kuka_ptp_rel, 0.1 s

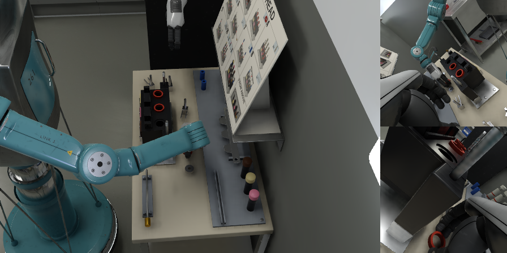R joints 54 12 -55 49 79 -63 -68, 530 -61 15, 0 0 -100, 8 100 0, 27, tips 16 24 124, 24 67 125, 6 66 125. L joints 68 44 -54 79 100 -84 -62, 509 226 217, 0 0 -100, 0 100 0, 36, tips 15 -21 124, 24 -72 126, 7 -72 125. Torso joints 359. Base. Camera 447 -846 1075, 7 64 -77, 100 -9 2

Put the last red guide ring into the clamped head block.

R: SET_index({index_x 0.0, index_y -1.1, index_z 0.0})
L: GRIP(35.6)
